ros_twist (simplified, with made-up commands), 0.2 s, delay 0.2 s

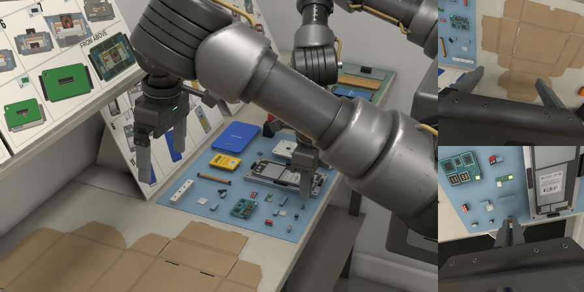R 356 -139 40, 0 0 -100, 4 -100 0, 8. L 538 147 214, 0 0 -100, 0 100 0, 110. Base. Camera 17 1048 823, 36 -79 -49, -90 -43 4

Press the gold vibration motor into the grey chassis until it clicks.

right_twist: {linear: {x: 0.237, y: -0.115, z: -0.006}, angular: {x: 0.00, y: 0.00, z: 0.00}}
right_gripper: {position: 0.000}
left_twist: {linear: {x: 0.000, y: 0.000, z: 0.000}, angular: {x: 0.00, y: 0.00, z: 0.00}}
left_gripper: {position: 0.110}
cmd_vel: {linear: {x: 0.000, y: 0.000}, angular: {z: 0.00}}
